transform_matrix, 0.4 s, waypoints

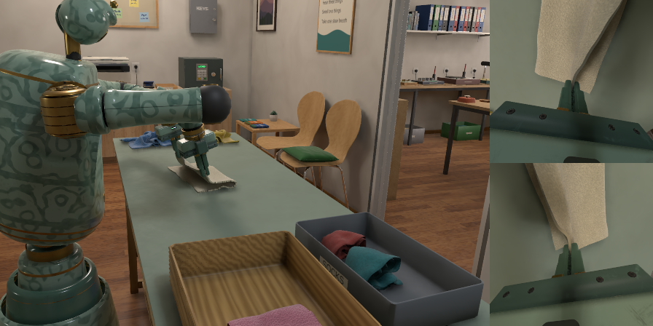R 460 5 63, 26 7 -96, 95 15 26, 3. L 431 259 58, 27 5 -96, -95 -16 -28, 3. Base. Camera 148 -1268 469, 32 91 -28, 95 -32 2
right matrix: -0.163 0.953 0.257 0.460 0.986 0.151 0.066 0.005 0.024 0.264 -0.964 0.063; gripper: 0.003
left matrix: 0.166 -0.948 0.271 0.431 -0.986 -0.159 0.046 0.259 -0.001 -0.275 -0.961 0.058; gripper: 0.003
base: 0.000 0.000 0.000

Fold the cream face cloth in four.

right matrix: -0.164 0.953 0.255 0.437 0.986 0.153 0.063 0.001 0.021 0.262 -0.965 0.043; gripper: 0.000
left matrix: 0.168 -0.949 0.269 0.408 -0.986 -0.161 0.048 0.255 -0.002 -0.273 -0.962 0.038; gripper: 0.001
